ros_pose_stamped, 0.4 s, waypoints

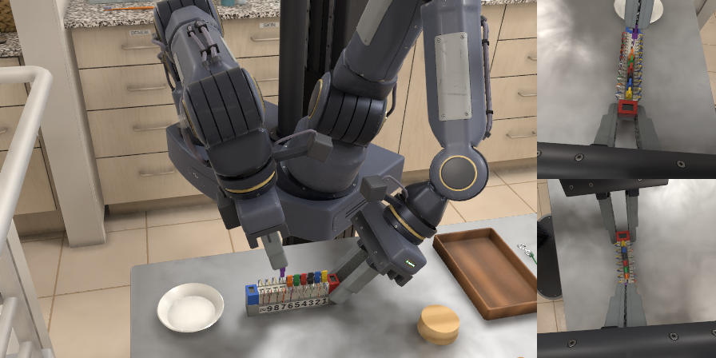R 382 330 91, -21 16 -96, 60 80 0, 1. L 315 380 23, 54 -39 -75, -59 -81 0, 19. Camera 784 678 557, -62 -56 -55, -68 74 1
right_pose: {position: {x: 0.3819, y: 0.3297, z: 0.0909}, orientation: {x: -0.314, y: -0.940, z: -0.044, w: 0.128}}
right_gripper: {position: 0.0007}
left_pose: {position: {x: 0.3149, y: 0.3799, z: 0.0232}, orientation: {x: 0.890, y: -0.288, z: 0.336, w: 0.108}}
left_gripper: {position: 0.0190}

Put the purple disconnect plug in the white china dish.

right_pose: {position: {x: 0.4027, y: 0.3060, z: 0.0883}, orientation: {x: -0.440, y: -0.874, z: -0.122, w: 0.166}}
right_gripper: {position: 0.0000}
left_pose: {position: {x: 0.3152, y: 0.3844, z: 0.0248}, orientation: {x: 0.908, y: -0.229, z: 0.339, w: 0.087}}
left_gripper: {position: 0.0000}
